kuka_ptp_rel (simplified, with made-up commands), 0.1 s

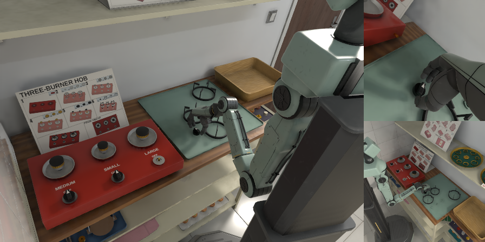R joints -4 -3 122 15 -83 -21, 517 100 38, 3 2 -100, 88 47 3, 50, tips 19 22 148, 30 91 150, 8 91 150, -13 49 80. Torso joints 678. Base. Camera -385 467 909, 72 -23 -65, -22 -97 9

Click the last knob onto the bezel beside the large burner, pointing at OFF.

PTP_REL {A1 -0.03, A2 -0.21, A3 -0.38, A4 0.01, A5 0.58, A6 -0.13}
